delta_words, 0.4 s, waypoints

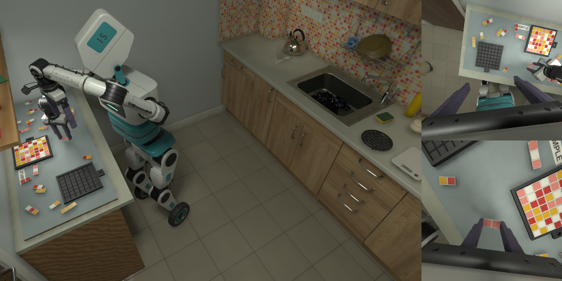R -857 1181 1172, 0 100 0, -100 0 5, 48. L -655 844 956, 0 100 0, -78 0 63, 128. Base. Camera 1256, 1 72 70, 100 -1 0

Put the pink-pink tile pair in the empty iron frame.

R right 45 near 143 ccw 17 close 9 L right 0 tipaway 0 B500500500
